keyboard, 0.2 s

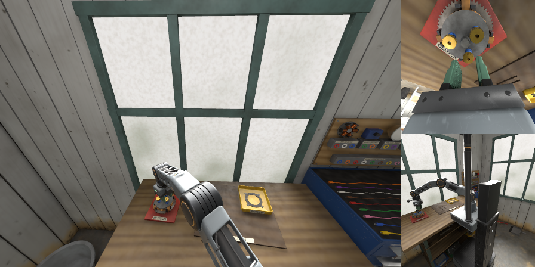R -192 652 503, 0 100 1, 64 -1 77, 32. Base. Camera 771, 0 46 89, 100 0 0

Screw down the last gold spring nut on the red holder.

> d14 r27 s19 q14
